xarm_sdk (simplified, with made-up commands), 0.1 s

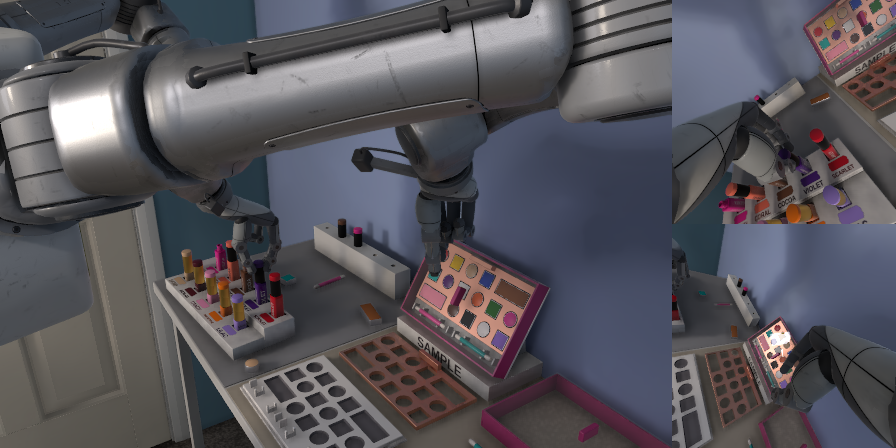R 524 -260 250, -1 0 -100, 92 39 -1, 14, tips 15 30 134, 16 72 136, 7 47 80, -11 43 71. L 505 121 117, 0 0 -100, -99 15 0, 11, tips 16 -36 134, 25 -62 135, 7 -63 136, -11 -46 61. Camera -79 -683 614, 64 66 -39, 71 -71 -3
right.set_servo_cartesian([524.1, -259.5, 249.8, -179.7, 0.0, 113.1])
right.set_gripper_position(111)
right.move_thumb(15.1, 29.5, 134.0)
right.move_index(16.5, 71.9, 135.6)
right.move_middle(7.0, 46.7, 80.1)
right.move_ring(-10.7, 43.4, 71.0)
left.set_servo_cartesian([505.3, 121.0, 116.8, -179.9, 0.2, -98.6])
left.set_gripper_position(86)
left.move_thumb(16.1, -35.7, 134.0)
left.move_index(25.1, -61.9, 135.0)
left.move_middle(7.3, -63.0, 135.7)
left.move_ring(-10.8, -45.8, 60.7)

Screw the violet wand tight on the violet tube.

right.set_servo_cartesian([524.2, -259.8, 250.1, -179.7, 0.0, 113.1])
right.set_gripper_position(110)
right.move_thumb(14.6, 29.2, 134.0)
right.move_index(16.1, 71.3, 135.6)
right.move_middle(6.9, 46.6, 79.7)
right.move_ring(-10.7, 43.5, 70.7)
left.set_servo_cartesian([505.8, 122.7, 117.2, -180.1, -0.3, -124.6])
left.set_gripper_position(0)
left.move_thumb(17.1, -52.7, 128.0)
left.move_index(23.9, -54.6, 132.2)
left.move_middle(6.5, -52.3, 131.2)
left.move_ring(-10.8, -45.4, 60.7)
